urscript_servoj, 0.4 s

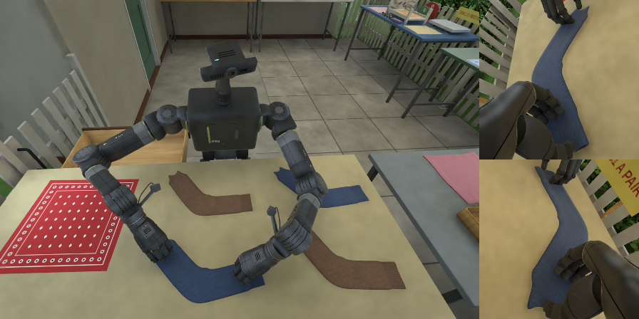R joints 76 62 -57 110 83 -66 -3, 518 -232 143, 0 0 -100, 70 72 0, 39, tips 15 20 125, 21 74 125, 4 74 125, -12 75 122, -28 77 109. L joints 77 19 -44 72 77 -86 -38, 609 60 145, 0 0 -100, -21 98 0, 40, tips 15 -19 124, 21 -74 125, 4 -74 125, -12 -75 122, -27 -77 109. Torso joints 153. Base. Camera 849 -7 902, -69 7 -72, 8 100 2
servoj([1.3190, 1.0823, -0.9976, 1.9168, 1.4508, -1.1469, -0.0460]) # right
rq_move(151) # right
set_thumb([0.015, 0.020, 0.125]) # right
set_index([0.021, 0.074, 0.125]) # right
set_middle([0.004, 0.074, 0.125]) # right
set_ring([-0.012, 0.075, 0.122]) # right
set_little([-0.028, 0.077, 0.109]) # right
servoj([1.3513, 0.3282, -0.7613, 1.2610, 1.3487, -1.4984, -0.6704]) # left
rq_move(149) # left
set_thumb([0.015, -0.019, 0.124]) # left
set_index([0.021, -0.074, 0.125]) # left
set_middle([0.004, -0.074, 0.125]) # left
set_ring([-0.012, -0.075, 0.122]) # left
set_little([-0.027, -0.077, 0.109]) # left
set_torso([0.153])
set_base([0.000, 0.000, 0.0000])

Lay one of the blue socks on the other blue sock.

servoj([1.3097, 1.0838, -0.9997, 1.9178, 1.4453, -1.1382, -0.0477]) # right
rq_move(149) # right
set_thumb([0.015, 0.019, 0.125]) # right
set_little([-0.027, 0.077, 0.109]) # right
servoj([1.3441, 0.3288, -0.7628, 1.2620, 1.3459, -1.4929, -0.6735]) # left
set_index([0.021, -0.075, 0.125]) # left
set_base([0.000, 0.000, 0.0001])
